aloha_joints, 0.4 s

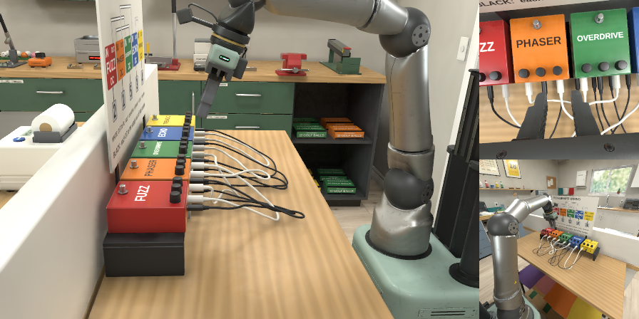R joints -31 10 -14 75 -4 76 18, 545 155 214, 34 0 -94, 0 -100 0, 27. Torso joints 335. Camera 536 941 409, -7 -93 -35, -100 7 3
[-0.540, 0.172, -0.236, 1.310, -0.068, 1.334, 0.319, 0.24, 0.335]

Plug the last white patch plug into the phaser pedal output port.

[-0.567, 0.030, -0.217, 1.369, -0.125, 1.387, 0.351, 0.70, 0.335]
